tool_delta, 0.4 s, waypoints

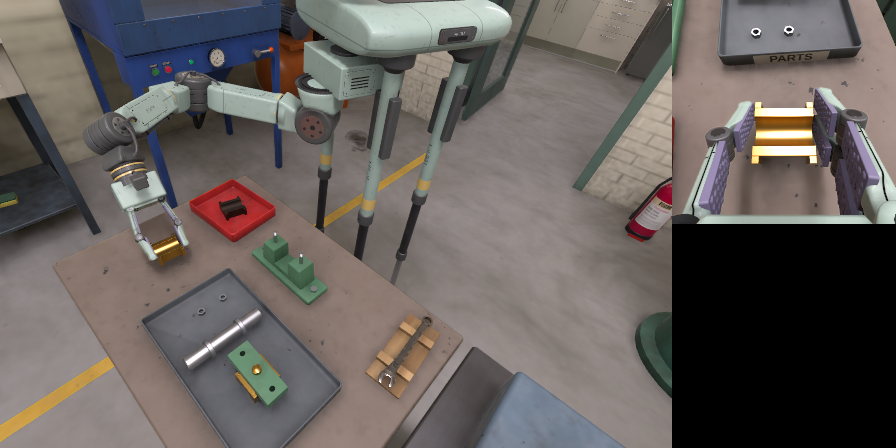R -305 559 498, 47 70 -54, -76 0 -65, 53. Base. Camera 620, 6 69 73, 100 -8 0

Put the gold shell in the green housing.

R619396520505501495491 B500500500
